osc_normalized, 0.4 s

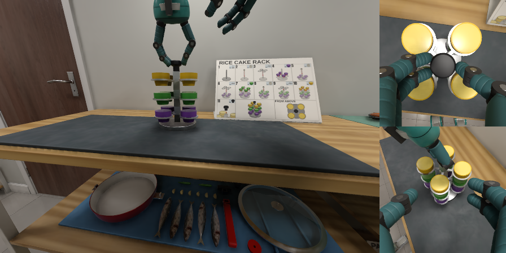R 541 -117 295, 49 59 -64, 77 -64 1, 65, tips 0 -42 145, 12 40 147, -12 41 147. L 624 -14 219, 36 -6 -93, -18 -98 0, 30, tips 0 25 145, 12 -22 146, -12 -21 146. Camera 193 -10 142, 95 -10 -30, -11 -99 0

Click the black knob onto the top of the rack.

[0.000, 0.000, 0.000, 0.000, 0.000, 0.000, -0.05, 0.000, 0.000, 0.000, 0.000, 0.000, 0.000, 0.000, 0.000, 0.000, -0.045, 0.015, 0.123, -0.005, -0.043, 0.001, -0.14, 0.000, 0.119, 0.001, 0.000, -0.124, 0.000, 0.000, -0.131, 0.000]
